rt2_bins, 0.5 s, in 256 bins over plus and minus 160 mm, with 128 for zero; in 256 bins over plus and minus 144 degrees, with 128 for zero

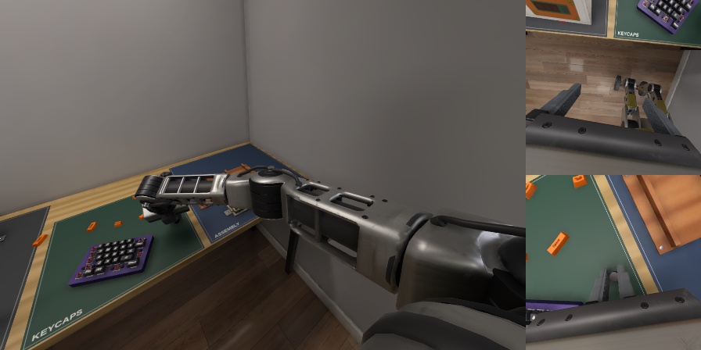R 609 27 841, 43 -3 -90, -6 -100 0, 15. L 297 312 1081, 0 0 -100, 0 -100 0, 110. Base. Head -29 36. Camera 117 -42 1301, 71 -39 -58, -48 -88 0

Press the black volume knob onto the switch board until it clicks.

0 128 127 151 128 128 128 242 128 128 128 128 128 128 0 128 128 128 128 128
